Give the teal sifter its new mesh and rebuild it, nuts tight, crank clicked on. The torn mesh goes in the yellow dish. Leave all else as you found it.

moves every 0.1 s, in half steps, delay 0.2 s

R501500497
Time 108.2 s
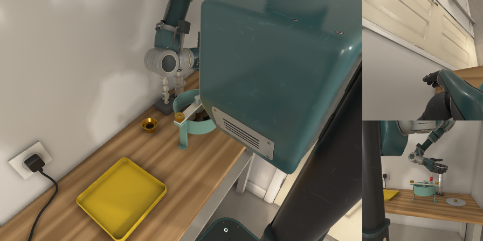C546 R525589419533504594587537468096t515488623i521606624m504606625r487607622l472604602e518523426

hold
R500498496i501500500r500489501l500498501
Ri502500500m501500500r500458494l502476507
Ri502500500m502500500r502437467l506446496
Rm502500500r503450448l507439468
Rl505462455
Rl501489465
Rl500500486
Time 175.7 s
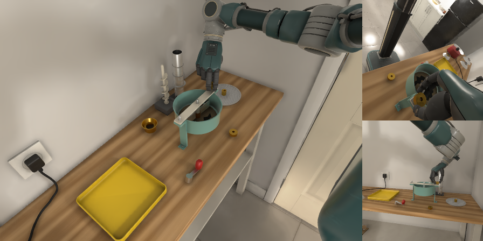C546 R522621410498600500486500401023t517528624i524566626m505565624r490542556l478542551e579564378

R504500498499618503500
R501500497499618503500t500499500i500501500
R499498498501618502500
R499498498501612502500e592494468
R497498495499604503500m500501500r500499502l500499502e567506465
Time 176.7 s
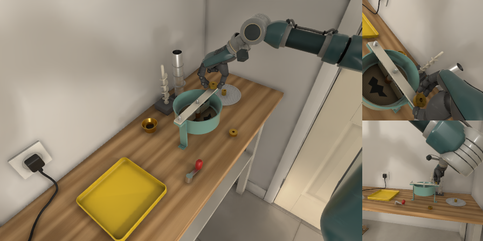C546 R523621411499600500408499540030t516524625i524569625m506568625r490541559l478541553e616577360

R501498497502616499500t499501500i499494500m500495500
R500496496502610499500m500495500
R498496496502570499500t500503500i500499500m500500499
Rt501510498i500498499m500499499r500500498l500500499
R502500495501504497500t502516496i499495498m500495497r500500497l500500497
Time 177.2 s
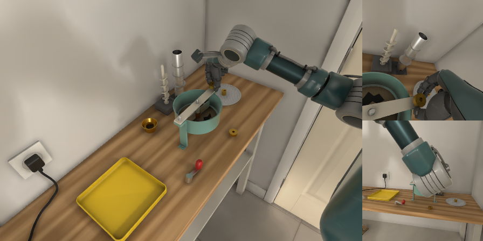C546 R524622411498600500487500599025t514525625i524565626m506565626r490540566l479539560e598595347

Rt501512497i499496499m500495499l501500497
Rt501512497i499495498m499494498r500500497
R499498498500492500500t501513496i499494498m499493498r500500497l501501497
R500500500499452498500t501514496i499493498
R500500500499406498500t500510497i500496499m500496498r500500497l500500498
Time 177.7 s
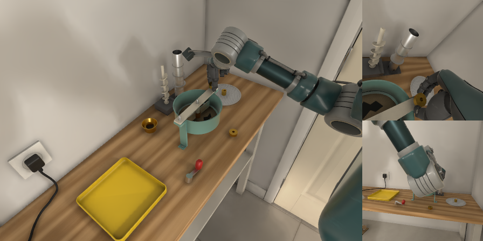C546 R524622410499600500498500600023t515528624i523565625m506565625r490540563l479539557e595596346

R499500498500386500500t500512497r500500497l500500498
R499500498500384500500t499514496i499496499m500496498l500500498
R500500500500392500500t499515496i499495498m500494498r500501498l500501498
R498500501501400502500
R497500499499402503500r500501498l500501499e504436555
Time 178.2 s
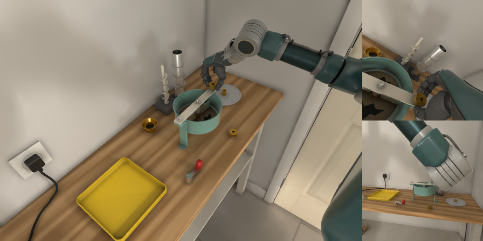C546 R523621410501600500427500568022t516528624i524564625m506565624r490540559l479540553e613584355

R500500500498404501500i499495499r499501499l500501499e479444556
R498500501500402500500
R497500499500392500500
R496500497499384498500t498514496r500502499
R498500496499380498500
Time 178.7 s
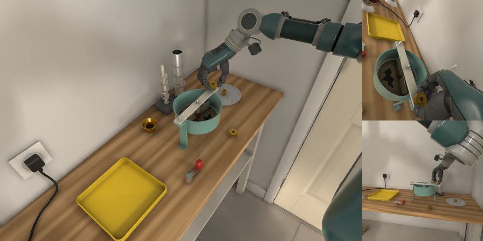C546 R523621410500600500402500482022t516528624i524565625m506564624r490542557l478541551e611569368

R497498495499380498500t498510498i499495499m500496499r500501500
R499498494499380498500t499503500i500499500m500499500r500499500
R499496494499402498500t500499500i500501500m500501500
R499498494500488500500t500499500i500502500m500501500r500499500
R500500496500572500500t500499500i500502500m500502500
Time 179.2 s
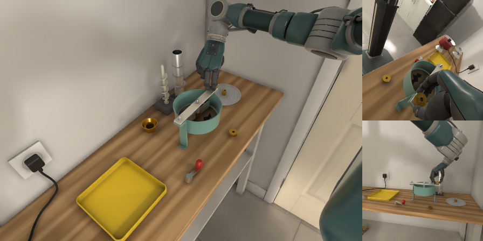C546 R522621410499600500472500404023t516527624i523565625m506565625r490543556l478541551e582565377

R504500498500610500500e598524481
R502498499501620502500
R499498498499620503500
R498498496499618503500
R498498496501610502500
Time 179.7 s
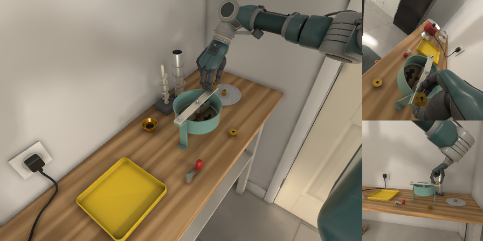C546 R523621410500600501427500432027t516526625i524568625m506567625r490542556l478541551e597568374

R498498496502602504500e559520458
R495498496500598504500e523562436
R497498495500598504500t500499500r500500501l500500501e500578430
R499498494501602502500t500500499i500499500
R500498496502610499500e457570443
